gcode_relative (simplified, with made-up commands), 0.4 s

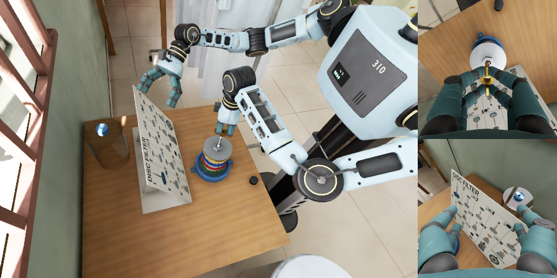R 645 -166 325, 51 60 -62, 76 -66 -1, 99, tips 19 -58 131, 19 58 131, -19 58 131, -19 -58 131. L 432 -46 263, 0 0 -100, 31 95 0, 0, tips 19 6 130, 19 -8 131, -19 -8 130, -19 7 130. Base. Camera 648 372 848, -22 -54 -81, -97 20 13

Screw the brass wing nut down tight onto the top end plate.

T1 G91 G1 X-0.1 Y-0.3 Z0.0 A0.0 B0.0 C0.0 S99.9
T2 G91 G1 X0.6 Y1.5 Z-48.2
